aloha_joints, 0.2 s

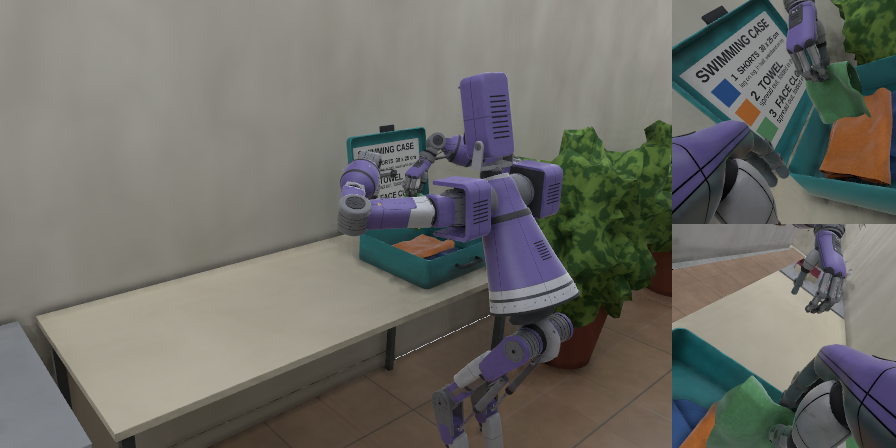R joints 113 45 -72 93 114 -78 -42, 498 -104 272, 0 1 -100, -1 100 1, 7, tips 16 40 123, 20 63 125, 4 62 125, -13 57 122. L joints 109 71 -63 126 91 -66 12, 446 171 293, 6 -6 -100, -71 70 -9, 56, tips 15 -11 125, 21 -83 125, 4 -82 126, -13 -83 122. Torso joints 427. Base. Camera -1004 1525 922, 73 -60 -33, -63 -78 3
[1.896, 1.231, -1.096, 2.198, 1.595, -1.158, 0.218, 0.58, 0.015, -0.011, 0.125, 0.021, -0.083, 0.125, 0.004, -0.082, 0.126, -0.013, -0.083, 0.122, 1.976, 0.791, -1.253, 1.626, 1.992, -1.362, -0.739, 0.08, 0.016, 0.040, 0.123, 0.020, 0.063, 0.125, 0.004, 0.062, 0.125, -0.013, 0.057, 0.122, 0.427, 0.000, 0.000, 0.000]

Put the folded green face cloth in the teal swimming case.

[1.897, 1.229, -1.096, 2.199, 1.593, -1.160, 0.221, 0.59, 0.015, -0.012, 0.125, 0.021, -0.082, 0.125, 0.004, -0.083, 0.126, -0.013, -0.083, 0.122, 1.944, 0.832, -1.245, 1.625, 1.994, -1.366, -0.789, 0.00, 0.019, 0.065, 0.111, 0.020, 0.043, 0.119, 0.005, 0.052, 0.121, -0.013, 0.056, 0.122, 0.427, 0.000, 0.000, 0.000]
